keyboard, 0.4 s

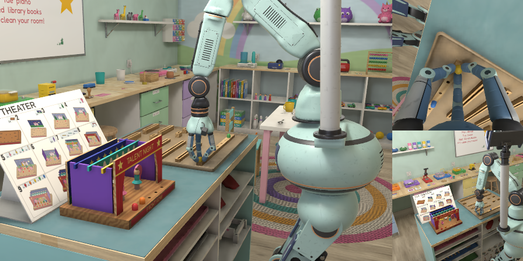R 24 443 1347, 4 100 -1, -93 4 36, 11, tips 0 -13 147, 14 8 147, -10 6 146. Base. Camera 476, 1 25 97, 100 -2 0

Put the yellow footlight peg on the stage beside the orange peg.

> r7 w1 x11 index 0 -1 0
